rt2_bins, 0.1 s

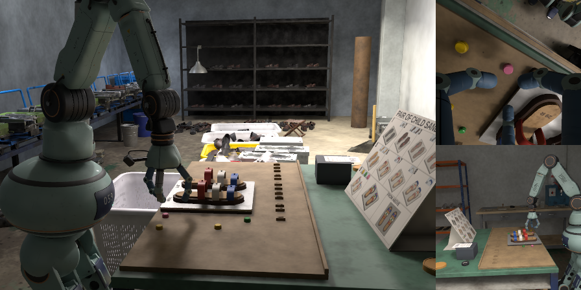R 316 -175 922, 0 0 -100, -1 100 0, 50, tips 0 -24 133, 18 11 133, -47 27 147. Base. Camera 593 -1249 1299, -12 97 -21, 99 12 -1

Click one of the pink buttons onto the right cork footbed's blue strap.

0 128 128 122 128 128 128 165 128 125 129 127 128 128 129 127 128 128 128 128
